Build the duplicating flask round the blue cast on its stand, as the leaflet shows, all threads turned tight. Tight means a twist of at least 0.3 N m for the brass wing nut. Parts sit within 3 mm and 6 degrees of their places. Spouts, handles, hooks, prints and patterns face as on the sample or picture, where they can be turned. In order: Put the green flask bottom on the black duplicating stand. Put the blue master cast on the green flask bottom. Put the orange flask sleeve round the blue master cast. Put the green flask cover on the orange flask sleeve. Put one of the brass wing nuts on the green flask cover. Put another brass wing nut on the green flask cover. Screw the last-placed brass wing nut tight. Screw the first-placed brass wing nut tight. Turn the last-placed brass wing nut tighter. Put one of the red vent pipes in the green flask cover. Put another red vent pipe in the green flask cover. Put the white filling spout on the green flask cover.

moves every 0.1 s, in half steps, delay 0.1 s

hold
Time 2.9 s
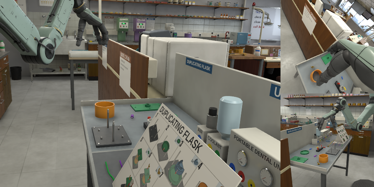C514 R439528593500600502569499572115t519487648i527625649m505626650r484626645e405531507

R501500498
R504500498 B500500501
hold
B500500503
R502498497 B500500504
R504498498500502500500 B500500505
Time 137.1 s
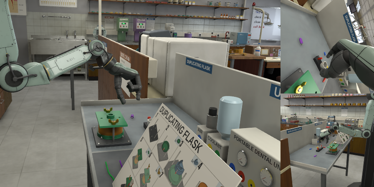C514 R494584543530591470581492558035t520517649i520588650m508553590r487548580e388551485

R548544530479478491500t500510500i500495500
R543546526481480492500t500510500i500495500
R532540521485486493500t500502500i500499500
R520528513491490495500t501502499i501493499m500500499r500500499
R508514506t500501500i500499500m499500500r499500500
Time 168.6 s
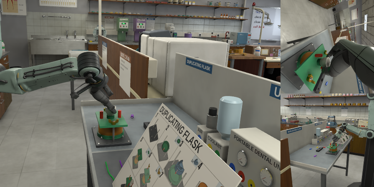C514 R471587516552582525459498591026t517526648i519587650m508554576r487552568e373551478

Ri500503500m500499502r500499502
Rt501498500m500499506r500498506
Rt502499500m500500507r500497508
Rm500500507r500498508
Rm500500507r500499506
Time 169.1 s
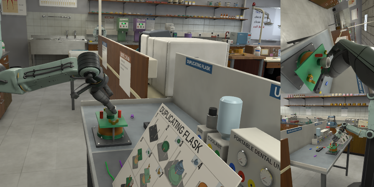C514 R471587516552582525459498591031t518522648i519591650m508553581r487549573e373551478

Rm500499506
Rr500500502
hold
R500494500m500500501
R498474499
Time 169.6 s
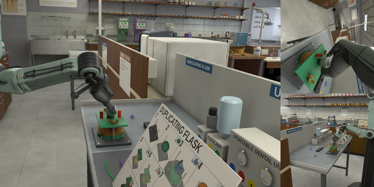C514 R471586516552582525459498591031t519522648i519591650m508553589r487548579e373551478

R497454498499496502500
R490448497495486503500
R482450493493476505500
R484462495495478506500
R490476497496484505500
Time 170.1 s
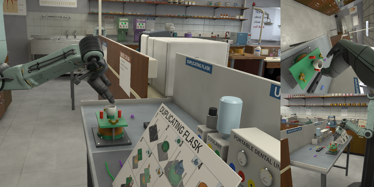C514 R468574515546584528447500585031t519522648i519591650m508553589r487548579e380552478

R494488498
hold
hold
hold
R500500500500498500500
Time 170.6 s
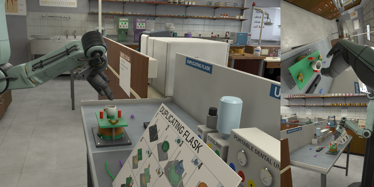C514 R467573515544585529444500583031t519522648i519591650m508553589r487548579e382552478

hold
hold
hold
hold
hold
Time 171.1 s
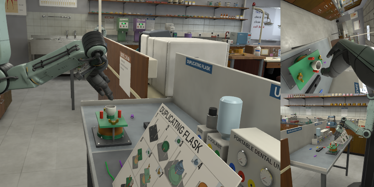C514 R467573515544585530444500583031t519522648i519591650m508553589r487548579e382551478

hold
hold
hold
hold
hold
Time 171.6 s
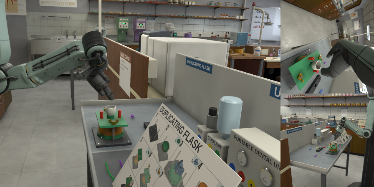C514 R467573515544585530444500583031t519522648i519591650m508553589r487548579e382551478

done
